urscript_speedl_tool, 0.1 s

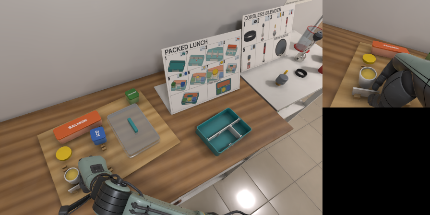R -210 685 174, -33 94 -9, -33 -3 94, 2, tips 20 41 149, 21 72 151, 8 53 90, -13 49 80. Camera 1605, 6 80 59, 100 -8 0

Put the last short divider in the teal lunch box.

speedl(in_tool([0.000, 0.000, 0.000, 0.00, 0.00, 0.00]), a=5)
rq_move(255)
set_thumb([0.010, 0.040, 0.000])
set_index([0.010, -0.030, 0.000])
set_middle([0.000, 0.000, 0.000])
set_ring([0.000, 0.000, 0.000])
